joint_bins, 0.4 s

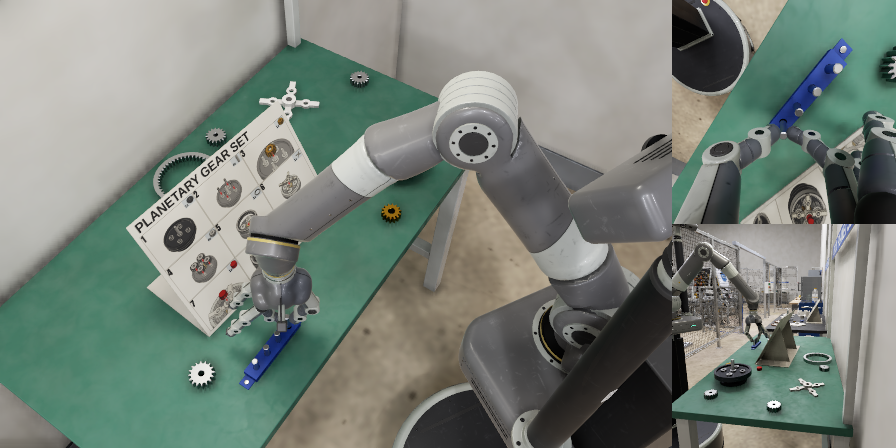R joints -37 35 20 108 -30 47 -12, 377 417 65, 0 0 -100, 39 92 0, 7, tips 0 -17 176, 30 108 170, 0 13 178, -30 108 170. Torso joints 796. Base. Camera -195 558 1199, 53 -23 -82, -41 -91 -1

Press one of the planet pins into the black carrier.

157 107 133 134 134 144 92 0 128 128 128 128 121 131 128 128 128 128 121 131 128 128 128 128
